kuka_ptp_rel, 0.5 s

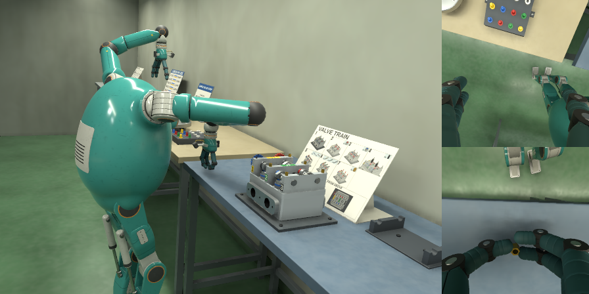R joints 84 57 -85 132 79 -78 10, 308 -131 884, 0 -1 -100, 12 99 -1, 3, tips 0 -12 129, 12 7 129, -12 10 131. L joints 165 97 -130 94 -60 111 -68, 337 430 1255, 0 0 -100, 0 -100 0, 126, tips 0 75 145, 12 -74 147, -12 -74 147. Torso joints 484. Base. Camera -638 -1468 1400, 58 77 -24, 81 -59 7

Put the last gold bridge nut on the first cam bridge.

R: PTP_REL {A1 2.25, A2 21.07, A3 3.58, A4 6.91, A5 9.94, A6 0.80, A7 -41.37}
R: GRIP(0.0)
L: PTP_REL {A1 -0.03, A2 0.03, A3 -0.01, A4 -0.04, A5 -0.03, A6 0.00, A7 -0.07}
